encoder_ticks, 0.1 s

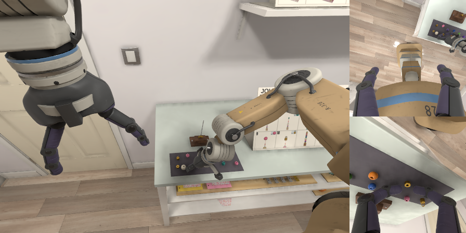R joints 85 40 -124 117 -45 -39 57, 369 -253 12, 37 6 -93, -17 99 0, 20, tips 0 -19 130, 0 18 130. L joints 142 -4 -96 92 -77 51 -81, 284 23 383, 0 0 -100, 0 -100 0, 126, tips 0 75 146, 0 -74 147. Torso joints 552. Base. Camera 95 -35 608, 68 -29 -67, -40 -92 0
3014,2505,641,3382,1534,1600,2692,20,0,-19,130,0,18,130,3668,2002,956,3091,1173,2630,1127,126,0,75,146,0,-74,147,552,0,0,2048

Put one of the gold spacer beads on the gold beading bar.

2989,2512,655,3369,1546,1592,2666,10,0,-13,130,0,13,130,3667,2003,956,3092,1173,2630,1128,126,0,75,146,0,-74,147,553,0,0,2048
